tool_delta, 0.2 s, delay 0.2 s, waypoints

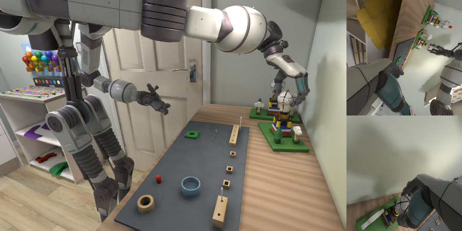R 417 245 655, 0 100 0, 32 0 -95, 52, tips 20 21 153, 34 92 154, 9 94 154. L -96 269 869, 10 -62 -77, -60 -66 45, 119, tips 21 14 152, 30 -130 154, 6 -130 154. Base. Camera 415, -3 40 92, 100 7 0

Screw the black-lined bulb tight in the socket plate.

R500500500500500505485t505512499i499495499m499494498 L500500500t500500500 B500500500
